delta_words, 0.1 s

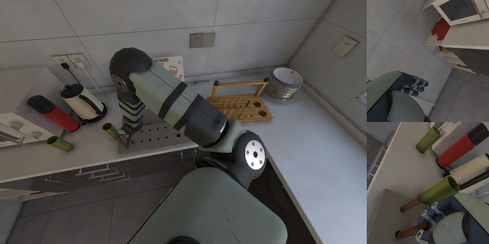R -297 610 299, 1 100 -1, -93 1 36, 5, tips 13 30 104, 19 49 105, 5 47 105, -8 34 53. L -570 347 -171, 0 100 0, 99 0 -12, 81, tips 13 10 103, 18 -89 104, 3 -89 105, -11 -90 102. Base. Head -48 56. Camera 1501, 0 83 55, 100 0 0

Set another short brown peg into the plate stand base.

R up 13 tipaway 0 close 5t501506498i500494498m500497498r500500498 L right 0 tipaway 0 B500500500 E501500
